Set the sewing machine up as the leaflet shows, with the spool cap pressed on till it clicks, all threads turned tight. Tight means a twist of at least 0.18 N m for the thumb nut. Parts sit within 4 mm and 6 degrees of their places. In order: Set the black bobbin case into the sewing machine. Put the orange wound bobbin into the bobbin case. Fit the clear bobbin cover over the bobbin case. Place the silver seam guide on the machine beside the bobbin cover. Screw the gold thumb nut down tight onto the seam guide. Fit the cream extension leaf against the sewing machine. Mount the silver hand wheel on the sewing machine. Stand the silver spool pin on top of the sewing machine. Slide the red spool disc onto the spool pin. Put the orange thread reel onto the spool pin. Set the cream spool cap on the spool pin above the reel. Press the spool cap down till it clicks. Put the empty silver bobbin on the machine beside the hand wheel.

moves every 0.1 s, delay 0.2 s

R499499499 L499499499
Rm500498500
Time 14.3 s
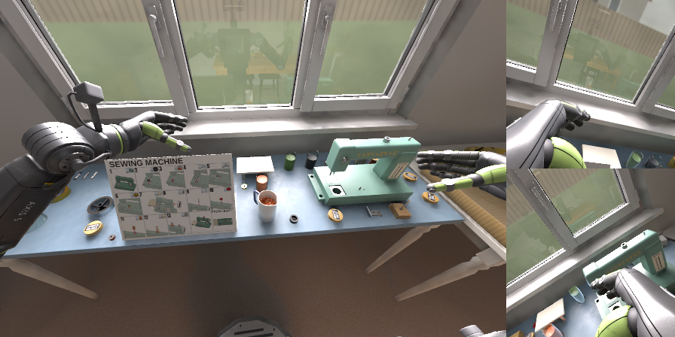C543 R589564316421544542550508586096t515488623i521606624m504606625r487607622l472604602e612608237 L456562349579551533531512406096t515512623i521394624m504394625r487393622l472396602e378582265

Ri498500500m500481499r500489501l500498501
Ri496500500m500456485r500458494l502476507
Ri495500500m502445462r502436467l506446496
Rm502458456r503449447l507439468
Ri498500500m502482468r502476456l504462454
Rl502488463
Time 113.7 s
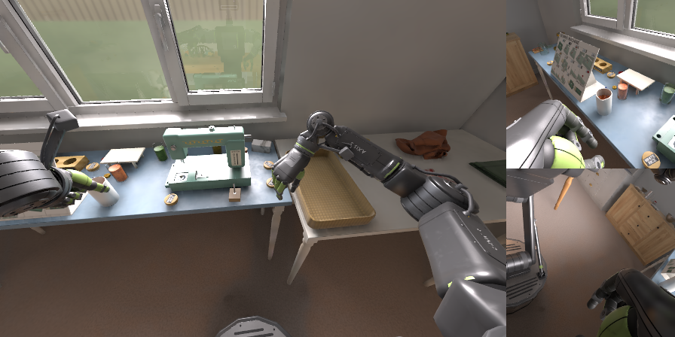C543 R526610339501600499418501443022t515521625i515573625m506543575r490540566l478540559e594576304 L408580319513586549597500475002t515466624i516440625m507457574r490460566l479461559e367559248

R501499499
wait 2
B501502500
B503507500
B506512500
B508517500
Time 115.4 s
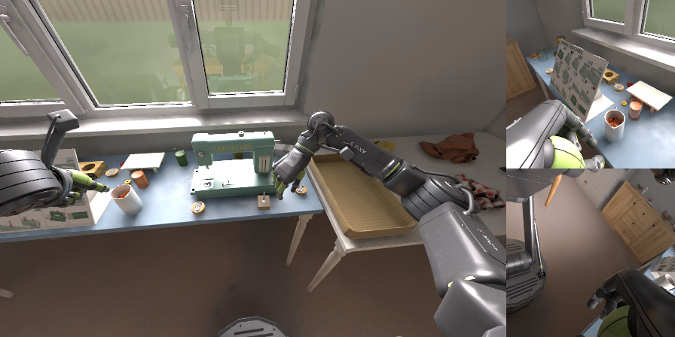C543 R526610339501600499418501443022t515521625i515573625m506543575r490540566l478540559e594576305 L408580320512586549597500476002t515466624i516440625m507457574r490460566l479461559e367559248

B527560499
B528562499
B529563500
B529564500
B529565499
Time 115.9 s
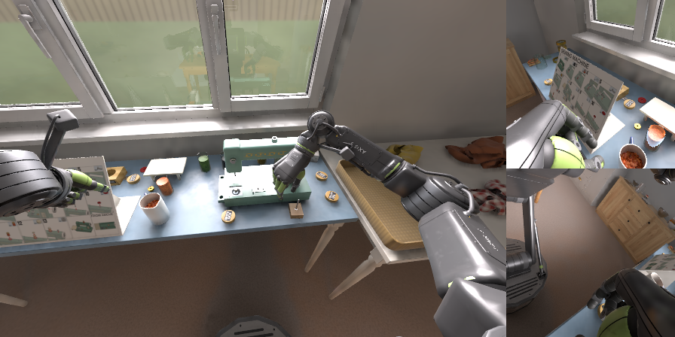C543 R526610339501600499418501443022t515521625i515573625m506543575r490540566l478540559e594576304 L408580320512586549597500476002t515466624i516440625m507457574r490460566l479461559e367559248

B530566499
B530566499
B530566499
B529565499
B528563500
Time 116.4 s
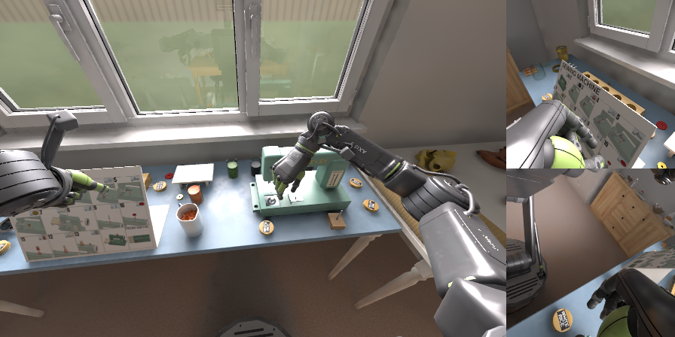C543 R526610339501600499418501443022t515521625i515573625m506543575r490540566l478540559e594576304 L408580320513586549597500476002t515466624i516440625m507457574r490460566l479461559e367559248

B528562500
B527559500
B526557499
B524554499
B523550499
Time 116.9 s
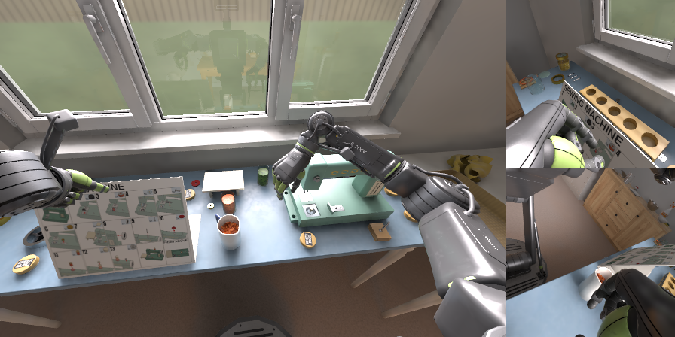C543 R526610339501600499418501443022t515521625i515573625m506543575r490540566l478540559e595576304 L408580319513586549597500476002t515466624i516440625m507457574r490460566l479461559e367559248

B521547500
B520544500
B518540500
B516535499
B514531499
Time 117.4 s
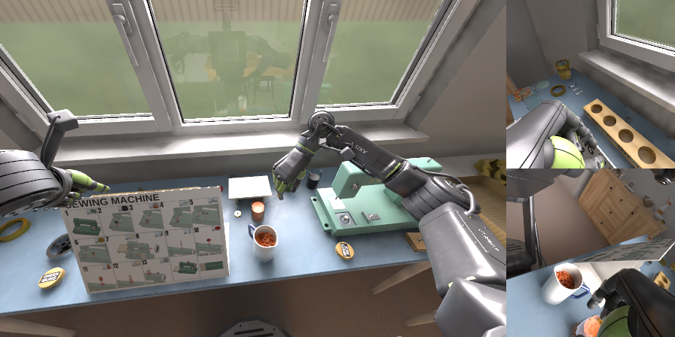C543 R526610339501600499418501443022t515521625i515573625m506543575r490540566l478540559e595576304 L409580319513586549597500475002t515466624i516440625m507457574r490460566l479461559e367559248

B511526500
B509521500
B507515500
B505510500
B503506500
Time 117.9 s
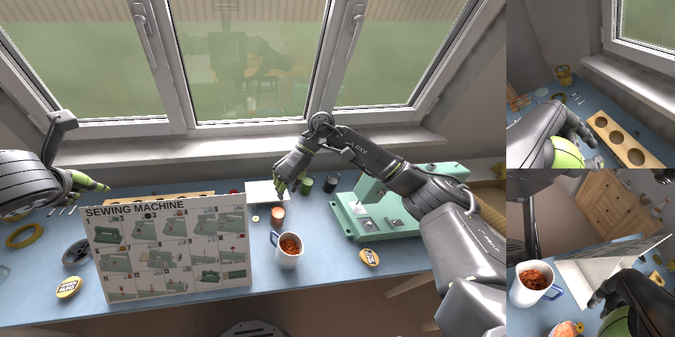C543 R527610339501600499418501443022t515521625i515573625m506543575r490540566l478540559e595576304 L409580319513586549597500475002t515466624i516440625m507457574r490460566l479461559e368559248

hold
hold
hold
R496507500500499500500
R490517502500498500500
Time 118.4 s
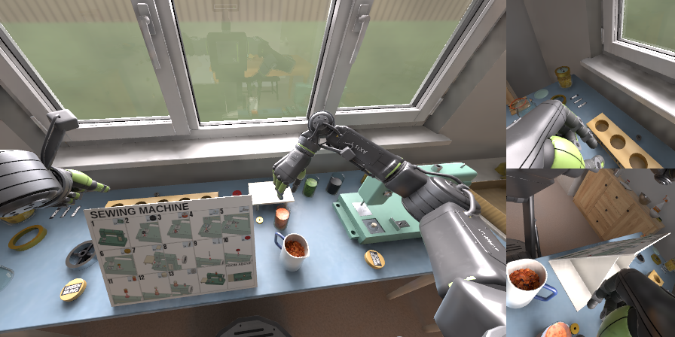C543 R526610339501600499418501443022t515521625i515573625m506543575r490540566l478540559e595576304 L409580319513586549597500475002t515466624i516440625m507457574r490460566l479461559e367559248

R484527504500497500500
R479533505500497500500
R476539506501496500500
R475543506501495501500
R476541505501496501500
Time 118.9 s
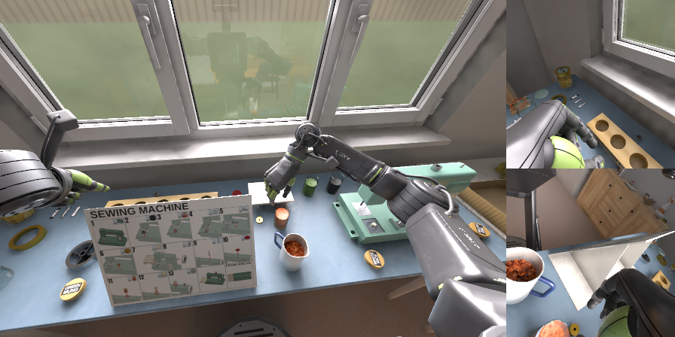C543 R520621341501600499420501440022t515521625i515573625m506543575r490540566l478540559e588581306 L408580320513586549597500476002t515466624i516440625m507457574r490460566l479461559e367559248

R479535504501497500500
R484526503501497500500
R489518502
R495508501500499501500
hold
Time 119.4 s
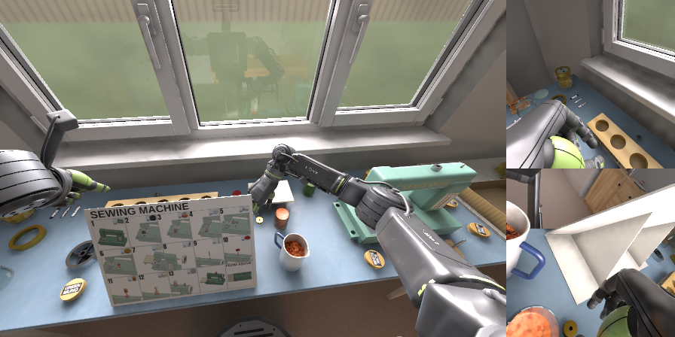C543 R508642344501600500425501434022t515521625i515573625m506543575r490540566l478540559e574588309 L408580319513586549597500476002t515466624i516440625m507457574r490460566l479461559e367559248

R502499499
hold
R501501499
R501509500
R501518500
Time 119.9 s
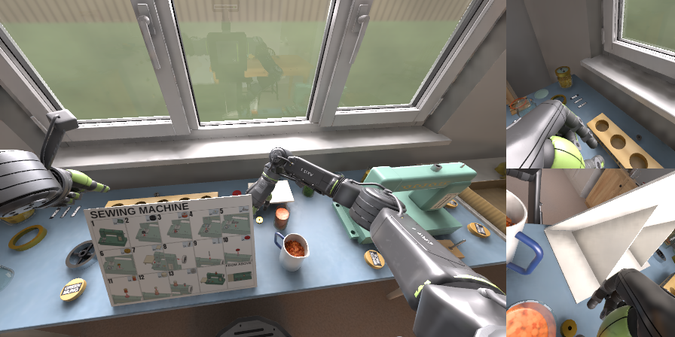C543 R506644344501600500426500433022t515521625i515573625m506543575r490540566l478540559e572589309 L408580319513586549597500476002t515466624i516440625m507457574r490460566l479461559e367559248

R501521499
R501521499
R501519500501500500500
R501516499
R501509499
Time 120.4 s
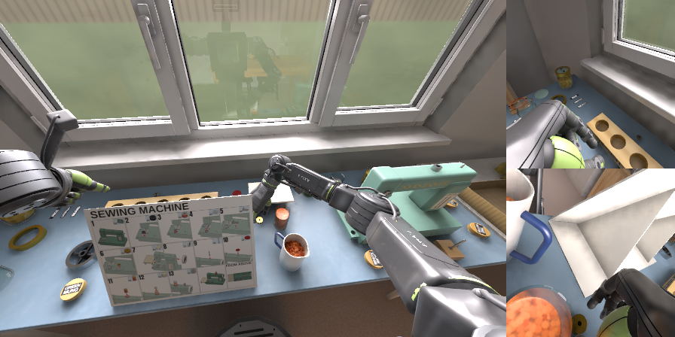C543 R506653344501600500426500433022t515521625i515573625m506543575r490540566l478540559e569593308 L408580319513586549597500476002t515466624i516440625m507457574r490460566l479461559e367559248

hold
hold
Rt500506500i500496500
hold
Rt500506500i500496500
Rt500505500i500495500
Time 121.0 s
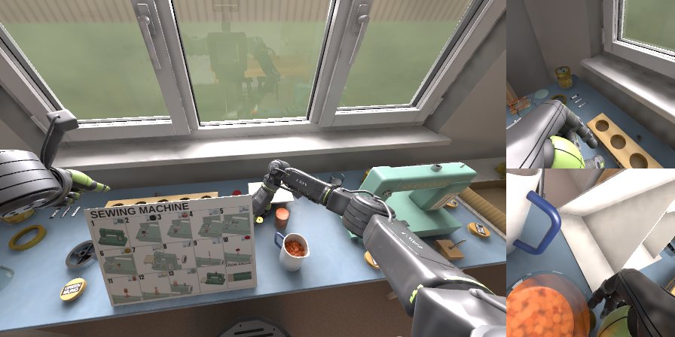C543 R506658344501600501426501433021t515522625i515572625m506543575r490540566l478540559e568594308 L408580319513586549597500476002t515466624i516440625m507457574r490460566l479461559e367559248

Rt500505500
Rt500505500i500495500
Rt500503499i500498499
R500499499t501507498i501493498m500500498r500500499l501500499
Rt501511497i502489497m500500497r500500497l501500497
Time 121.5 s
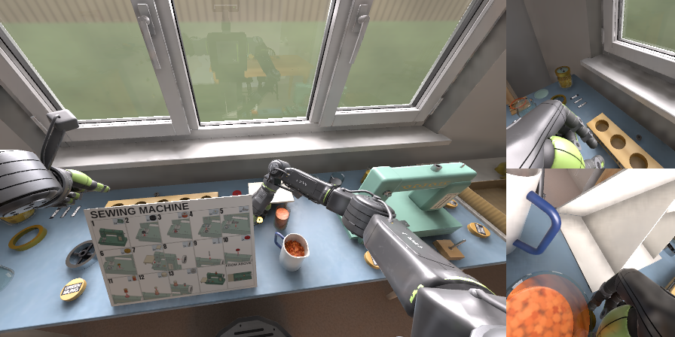C543 R506658344501600501426501433012t515528625i515567626m506543575r490540566l478540559e568594308 L408580319513586549597500475002t515466624i516440625m507457574r490460566l479461559e367559248

Rm500500497
Rm500500497r500500497
Rt501511497i500490498m500500497r500500497l500500498
Rm500500497l500500498
Rm500500497r500500497l500501498
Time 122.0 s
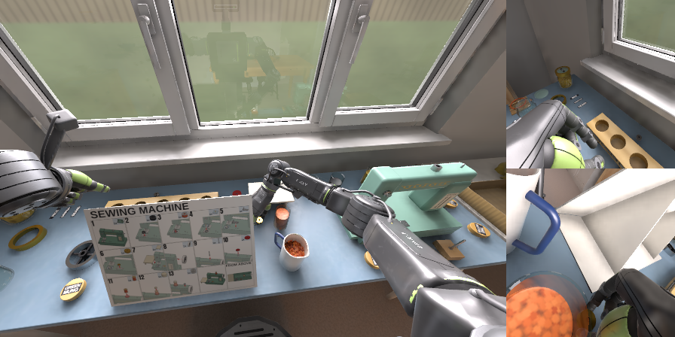C543 R506658344501600500426501433010t515529624i516566625m506543571r490540562l479540556e568594308 L408580319513586549597500476002t515466624i516440625m507457574r490460566l479461559e367559248

R501497500t502512497i502488497m500500497r500501497l501501498
R501491500t502513496i502487496m500500497l500501498
R501485499t502515496i502485496m500500497r500501498l500501498
R501481499m500500497r500501498l500501498
R501478498m500501498
